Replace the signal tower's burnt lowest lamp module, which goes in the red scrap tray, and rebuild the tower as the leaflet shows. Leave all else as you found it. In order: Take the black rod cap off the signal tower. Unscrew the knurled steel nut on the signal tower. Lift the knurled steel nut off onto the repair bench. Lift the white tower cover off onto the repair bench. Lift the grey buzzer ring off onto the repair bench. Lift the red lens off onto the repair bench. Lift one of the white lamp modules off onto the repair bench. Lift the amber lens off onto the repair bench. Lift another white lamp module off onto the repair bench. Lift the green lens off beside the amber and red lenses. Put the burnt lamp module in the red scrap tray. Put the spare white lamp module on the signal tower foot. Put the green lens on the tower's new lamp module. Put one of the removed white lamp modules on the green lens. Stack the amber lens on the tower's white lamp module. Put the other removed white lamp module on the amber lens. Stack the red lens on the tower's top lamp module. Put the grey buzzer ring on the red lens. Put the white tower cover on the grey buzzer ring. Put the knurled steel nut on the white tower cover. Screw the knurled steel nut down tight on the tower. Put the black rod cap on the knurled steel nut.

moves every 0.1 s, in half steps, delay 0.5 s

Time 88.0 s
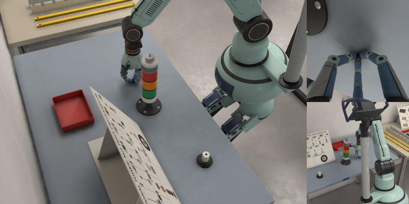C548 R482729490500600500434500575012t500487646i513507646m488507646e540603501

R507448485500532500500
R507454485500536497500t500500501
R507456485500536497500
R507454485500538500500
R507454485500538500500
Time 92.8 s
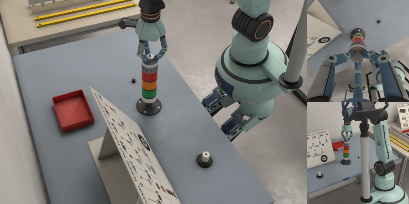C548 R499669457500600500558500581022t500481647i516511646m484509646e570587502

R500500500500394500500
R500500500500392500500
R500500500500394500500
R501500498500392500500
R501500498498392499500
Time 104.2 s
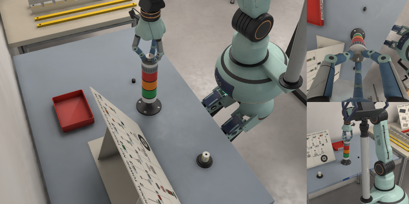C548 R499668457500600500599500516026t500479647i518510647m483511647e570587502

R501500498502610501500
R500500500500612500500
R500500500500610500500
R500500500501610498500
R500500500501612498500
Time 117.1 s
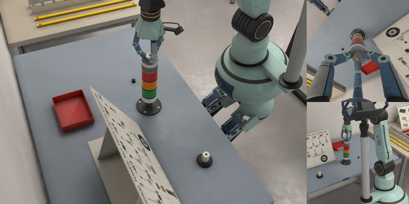C548 R499668457499600500440500420022t500481646i515510646m484509646e570587502

R499498502500388500500
R499498502500390500500i485484489
R499498502499390502500
R499498502497390500500
R499498502500386500500m516487490
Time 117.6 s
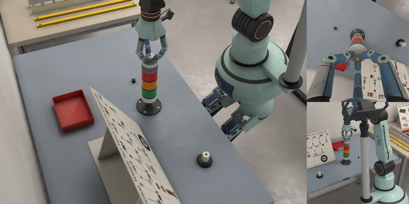C548 R499668457500600500540500408022t500481646i515510646m484509646e570587502

R497498500500394500500
R497498500500436500500
R497498500500476500500
R498498499
hold
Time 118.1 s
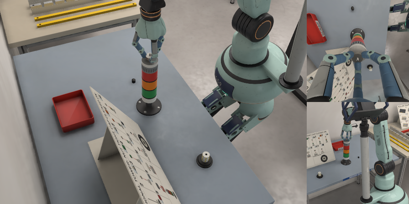C548 R499668457500600500597500477022t500481646i516509646m484509646e570587502

Rt500512495i487489492m512490493
R498498499499506502500t500504498i496496498m504497498
R498500499499512502500t500499500i501500500m499501500
R497500500500530500500t500497500i503501500m497501500
R497500500501552498500t500497500i502501500m497501500
R500500500500580500500
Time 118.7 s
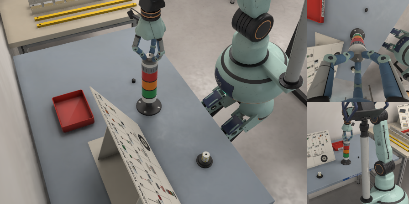C548 R499668457500600500596500527022t500481646i516509646m484509646e570587502

R500500500500602500500
R500500500500610500500
R500500500501612498500
R501500498501612498500
R500500500500612500500i501501500m499500500
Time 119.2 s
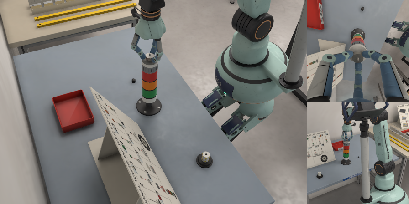C548 R499668457500600500600500506028t500478646i518511646m481512646e570587502

R500500500500610500500i502501500
R500500500501614498500
R500500500501612498500t500499500m499501500
R500500500500612500500
R500500500500610500500
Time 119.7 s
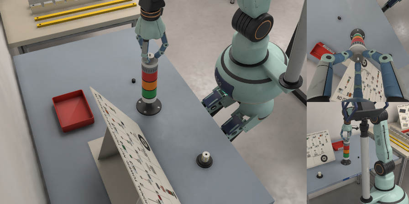C548 R499668457500600500567500425029t500477646i519511646m481511646e570587502

R500500500501610498500
R500500500501610498500
R500500500502612501500
R500500500502614501500
R500500500500612500500
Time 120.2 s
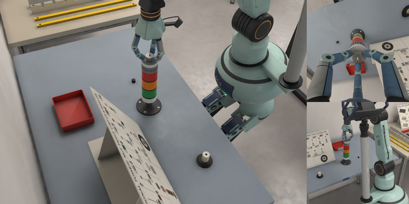C548 R499668457500600500459500409032t500476646i521512646m479512646e570587502

R500500500500612500500
R500500500500610500500
R500500500500610500500
R500500500500612500500
R500500500500612500500
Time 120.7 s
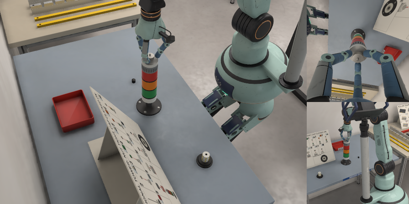C548 R499668457500600501402500479033t500476646i521512646m479512646e570587502

R500500500500612500500
R500500500500612500500
R500500500501610498500
R500500500501610498500
R500500500502604501500
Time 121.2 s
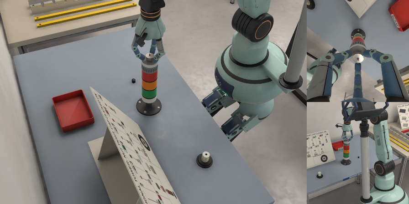C548 R499668457500600500441500580033t500476646i521512646m479512646e570587502

R500500500502568501500
hold
R500500500
hold
Rt500504500i496498500m504498500
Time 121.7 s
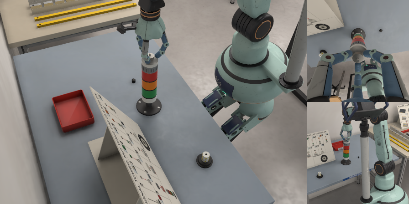C548 R499668457501600500539500592033t500476646i521512646m479512646e570587502

hold
Rt500504500i496498500m504498500
R500500500500496500500t500504500i496497500m504497500
R500500500500490500500t500502500i497498499m503498499
R500500500500472500500t500508496i489494494m511494494
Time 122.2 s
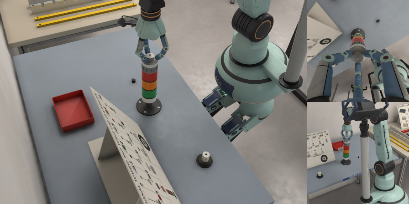C548 R499668457500600500565500576032t500476646i521512646m479512646e570587502

R500500500500452500500t500514493i482489489m518490489
R500500500498424499500t500515492i481488488m520489488
R500500500498402499500
R500498500499392502500m519490489
R500498500499390502500
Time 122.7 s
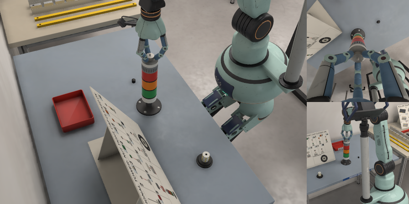C548 R499668457500600500560500580025t500480647i517510647m482510647e570587502

R500498500500392500500i483487489
R500498500500390500500
R500498500498390499500
R500498500498392499500
R500498500500390500500
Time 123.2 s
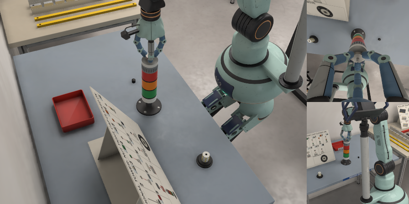C548 R499668457500600500482500598022t500481646i515510646m483509646e570587502

R501498498499390502500
R501498498499390502500i483487489m520491489
R500498500500392500500
R500498500500392500500
R500498500498390499500
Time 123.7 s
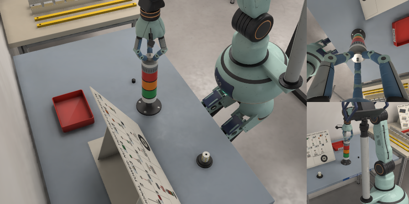C548 R499668457500600500411500546022t500481646i516510646m483509646e570587502

R500498500498392499500
R500498500500392500500
R502498501500390500500
R502498501500390500500
R500498500500392500500
